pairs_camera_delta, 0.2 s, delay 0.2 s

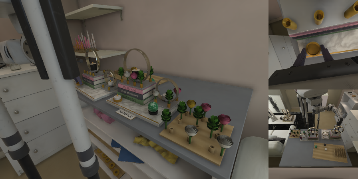R -405 -54 972, 25 80 54, 70 23 -67, 49. Base. Camera 351, -7 -92 -39

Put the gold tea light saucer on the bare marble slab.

position x=+1 y=+12 z=+5 rotation rx=-0.2 ry=+0.0 rz=+0.1 grip=+15 | base forward=+0 left=+0 turn_left=+0.0
